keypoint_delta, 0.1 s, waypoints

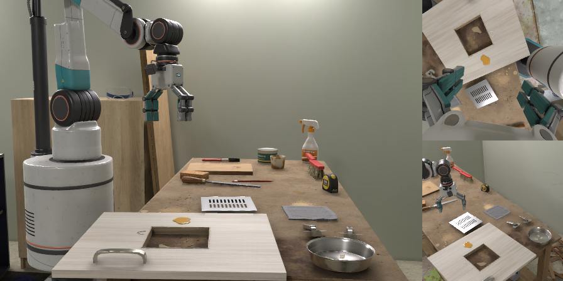R -124 112 1314, 1 100 -7, -77 5 64, 120. Camera 414, 0 13 99, 100 0 0

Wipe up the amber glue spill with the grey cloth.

R565514531528489519495504445
